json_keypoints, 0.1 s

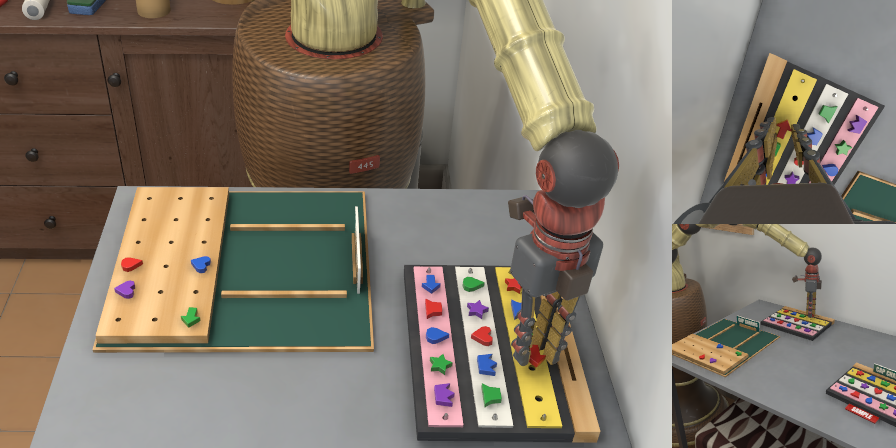R 799 -11 64, 0 0 -100, 7 -100 0, 24. Base. Camera 1393 -511 871, -72 28 -64, 35 94 1
{"arm": {"points": [798.9, -10.4, 183.7, 797.1, 10.9, 63.6, 800.3, -32.6, 63.8]}, "base": [0.0, 0.0, 0.000]}

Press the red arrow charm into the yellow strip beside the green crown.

{"arm": {"points": [798.9, -10.9, 184.2, 797.3, 5.5, 64.1, 799.9, -28.4, 64.2]}}
